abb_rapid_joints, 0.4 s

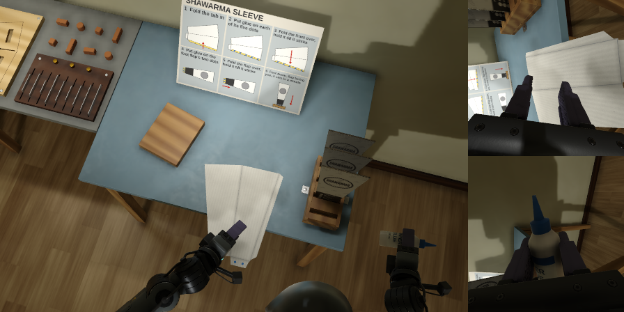R joints -8 73 -52 129 54 -55 -59, 407 -409 916, 78 -33 -54, -60 -14 -79, 39. L joints 4 37 -48 117 -6 -37 119, 433 40 863, 63 -51 -58, -40 42 -81, 40. Torso joints 456. Base. Camera 196 39 2091, 35 1 -94, 2 -100 0
T_ROB_R: MoveAbsJ [-7.7,73.3,-51.7,128.5,54.2,-55.3,-58.9], vmax, fine, tool0;
T_ROB_R: g_MoveTo 38.7;
T_ROB_L: MoveAbsJ [3.8,37.1,-47.8,116.8,-6.1,-37.5,119.3], vmax, fine, tool0;
T_ROB_L: g_MoveTo 40.0;
Set_torso [456.1];
Set_base [0.0,0.0,0.0];

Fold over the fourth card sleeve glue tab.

T_ROB_R: MoveAbsJ [-7.7,73.1,-51.7,128.5,54.3,-55.3,-59.1], vmax, fine, tool0;
T_ROB_R: g_MoveTo 1.0;
T_ROB_L: MoveAbsJ [3.8,37.2,-47.7,116.8,-6.3,-37.5,119.4], vmax, fine, tool0;
Set_base [-5.3,-30.2,2.5];
